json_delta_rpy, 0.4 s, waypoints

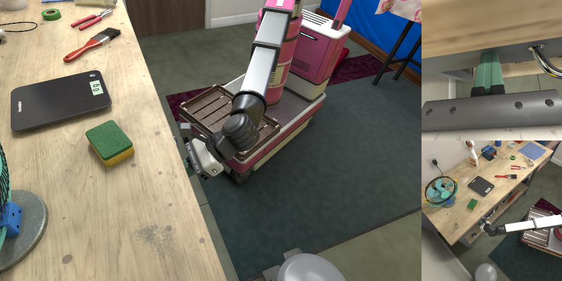R 918 406 797, 78 -34 -53, -40 -92 1, 0. Camera 1127 717 1341, -47 -47 -75, -72 69 3

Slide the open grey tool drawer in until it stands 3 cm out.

{"arm": {"position": {"x": -19.3, "y": 7.7, "z": 0.6}, "rotation": {"roll": 0.8, "pitch": 1.0, "yaw": 0.0}}}
